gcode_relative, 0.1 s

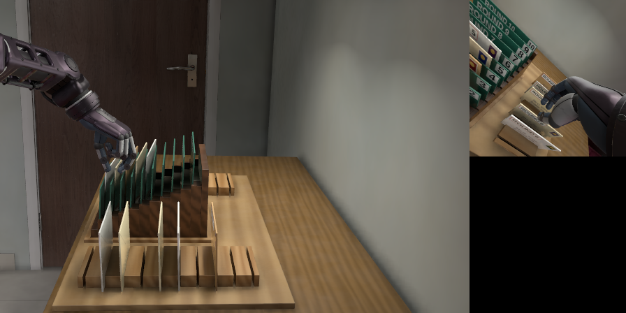R 450 -182 209, 0 0 -100, 100 0 0, 12, tips 13 27 104, 20 52 105, 5 52 105, -9 33 56, -18 33 50. Base. Camera 574 -1237 521, 10 96 -26, 100 -9 4

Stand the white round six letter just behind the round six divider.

G91 G1 X-3.3 Y-11.0 Z-14.4
